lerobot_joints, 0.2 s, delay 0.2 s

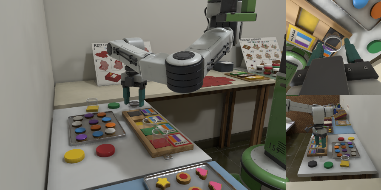R joints -50 74 90 121 -77 -98 -122, 674 -66 70, 0 0 -100, 79 -61 0, 59. Torso joints 335. Base. Camera 811 800 372, -19 -94 -30, -98 20 -1
{"j1.pos": -50.3, "j2.pos": 74.4, "j3.pos": 89.8, "j4.pos": 121.1, "j5.pos": -76.6, "j6.pos": -98.2, "j7.pos": -122.3, "grip.pos": 63, "t1.pos": 334.8, "forward.pos": 0.0, "left.pos": 0.0, "turn_left.pos": 0.0}

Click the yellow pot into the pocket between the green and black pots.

{"j1.pos": -44.9, "j2.pos": 79.2, "j3.pos": 87.6, "j4.pos": 115.9, "j5.pos": -81.2, "j6.pos": -96.8, "j7.pos": -120.3, "grip.pos": 63, "t1.pos": 335.5, "forward.pos": 0.1, "left.pos": -0.1, "turn_left.pos": 0.0}
